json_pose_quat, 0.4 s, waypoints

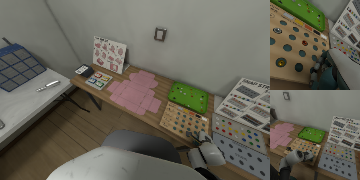R 239 -356 822, 0 1 -100, 83 -56 0, 3, tips 18 34 106, 18 59 108, 7 45 62, -10 42 56, -22 42 51. Base. Camera 66 11 1498, 58 13 -80, 20 -98 0
{"arm": {"position": [0.239, -0.356, 0.822], "rotation": [0.003, -0.882, -0.471, -0.003], "gripper": 0.003, "thumb": [0.018, 0.034, 0.106], "index": [0.018, 0.059, 0.108], "middle": [0.007, 0.045, 0.062], "ring": [-0.010, 0.042, 0.056], "little": [-0.022, 0.042, 0.051]}, "base": [0.000, 0.000, 0.000]}

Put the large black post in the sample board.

{"arm": {"position": [0.240, -0.357, 0.821], "gripper": 0.000, "thumb": [0.018, 0.037, 0.104], "index": [0.019, 0.054, 0.105]}}
